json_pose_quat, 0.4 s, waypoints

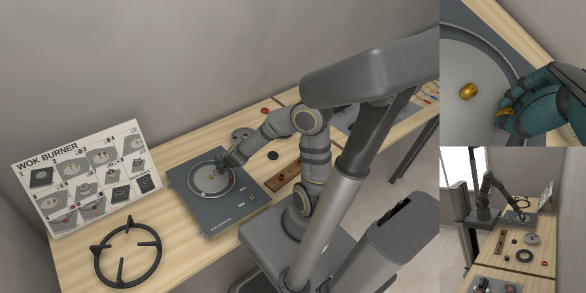R 422 87 65, 1 1 -100, 98 -18 1, 6, tips 12 29 105, 20 47 105, 4 48 104. Base. Camera -192 494 938, 59 -39 -71, -55 -83 -1
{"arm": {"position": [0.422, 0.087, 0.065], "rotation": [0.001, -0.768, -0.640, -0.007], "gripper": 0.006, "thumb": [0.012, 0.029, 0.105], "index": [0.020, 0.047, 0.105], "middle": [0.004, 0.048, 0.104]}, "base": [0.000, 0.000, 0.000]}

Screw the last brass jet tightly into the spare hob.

{"arm": {"position": [0.420, 0.087, 0.064], "rotation": [-0.001, -0.983, -0.182, 0.001], "gripper": 0.000, "thumb": [0.015, 0.045, 0.099], "index": [0.018, 0.041, 0.102], "middle": [0.004, 0.044, 0.102]}}
